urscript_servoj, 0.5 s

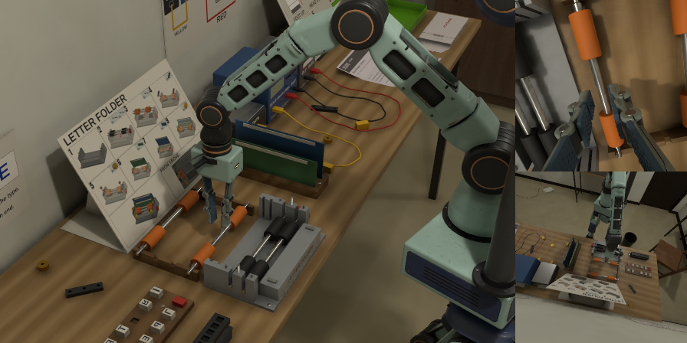R joints -23 44 6 91 -5 45 -75, 519 247 83, 0 1 -100, 96 27 1, 22. Torso joints 372. Base. Camera -442 1146 1150, 56 -59 -58, -73 -68 0
servoj([-0.3944, 0.7630, 0.1012, 1.5873, -0.0937, 0.7893, -1.3135])
rq_move(214)
set_torso([0.372])
set_base([0.000, 0.000, 0.0000])

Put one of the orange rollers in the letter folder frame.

servoj([-0.3977, 0.8399, 0.0972, 1.5892, -0.1055, 0.7112, -1.3046])
rq_move(195)
